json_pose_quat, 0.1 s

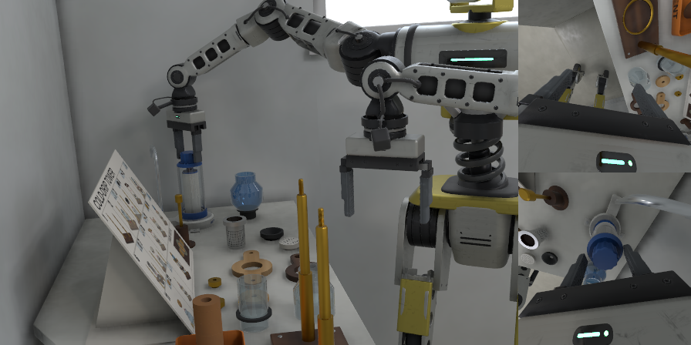R -32 -733 948, 0 0 -100, -36 -93 0, 66. L 396 -77 988, 0 0 -100, 0 -100 0, 110. Base. Camera 1346 216 1307, -85 -46 -24, -46 89 -6
{"right": {"position": [-0.032, -0.733, 0.948], "rotation": [0.000, -0.983, 0.185, -0.001], "gripper": 0.066}, "left": {"position": [0.396, -0.077, 0.988], "rotation": [0.000, -1.000, -0.001, 0.000], "gripper": 0.110}, "base": [0.000, 0.000, 0.000]}

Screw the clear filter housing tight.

{"right": {"position": [-0.032, -0.734, 0.955], "rotation": [0.000, -0.982, 0.187, -0.001]}}
